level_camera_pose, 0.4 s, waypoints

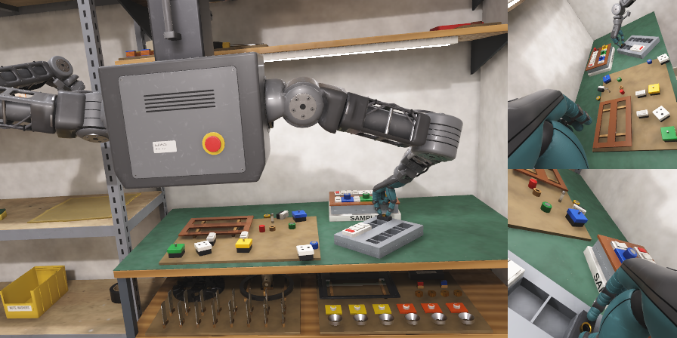R 408 475 1364, -1 100 1, -64 -2 76, 6, tips 15 33 123, 15 64 125, 6 43 72, -10 40 64. L -487 120 1313, -1 100 1, -92 0 -40, 96, tips 15 12 123, 21 -106 124, 4 -106 125, -13 -107 122. Base. Camera 538, -2 21 98, 100 8 0
R602619591499600501436498576006t500500500i500500500m500500500r500500500 L378530578499600501408500460096t500500500i500500500m500500500r500500500 B500500500

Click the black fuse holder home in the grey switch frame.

R602622589500600499435501576000t501508497i502488496m500500498
